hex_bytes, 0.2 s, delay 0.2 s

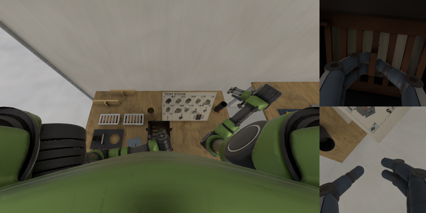R 498 634 381, -25 71 66, -73 -58 36, 29, tips 0 -24 145, 12 23 147, -12 22 146. L -5 839 99, -12 99 -11, -2 11 99, 5, tips 0 11 144, 12 -11 147, -12 -11 147. Base. Head 0 66. Camera 970, 0 91 41, 100 0 0

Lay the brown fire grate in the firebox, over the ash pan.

800800800800800800C3680080080080080080080080080080980080B800800800FFF80080E80D800800800800800800800800800800800
